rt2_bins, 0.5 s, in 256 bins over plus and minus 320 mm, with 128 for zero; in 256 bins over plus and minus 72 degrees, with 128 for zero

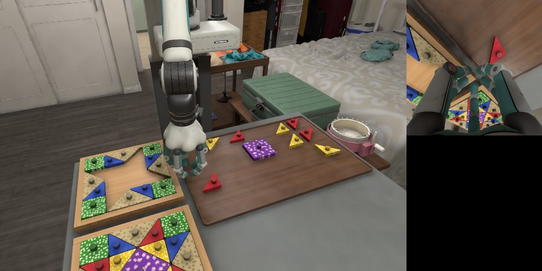R 631 -108 85, 0 -1 -100, 100 2 0, 26, tips 0 -21 146, 20 -7 147, 12 17 147, -12 16 147, -20 -6 147. Base. Camera 1124 -172 537, -80 18 -58, 25 97 -4

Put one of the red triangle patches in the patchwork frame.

0 131 152 127 128 128 128 213 128 128 128 128 128 128 128 128 128 128 128 128 128 128 128 128 128 128
